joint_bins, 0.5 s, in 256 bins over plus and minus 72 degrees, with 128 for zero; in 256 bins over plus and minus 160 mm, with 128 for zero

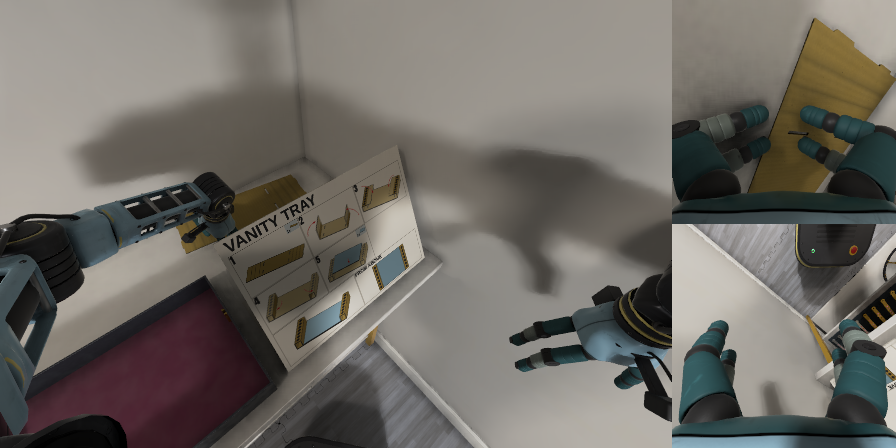R joints 29 92 -34 140 -92 86 139, 315 -301 172, 0 0 -100, 0 100 0, 112, tips 19 -66 131, 19 66 131, -19 66 131, -19 -66 131. L joints 64 48 -86 68 -123 68 92, 563 416 0, 16 32 -94, 42 83 35, 27, tips 19 22 109, 19 -21 109, -19 -21 109, -19 22 109. Torso joints 741. Base. Head 10 49. Camera 129 12 619, 65 11 -75, 17 -99 0

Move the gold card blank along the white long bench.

128 128 128 128 128 128 128 255 128 128 128 128 128 128 128 128 128 128 128 128 128 126 129 121 130 126 123 62 128 128 128 128 128 129 128 128 128 128 128 128 128 128 128 128 128 128
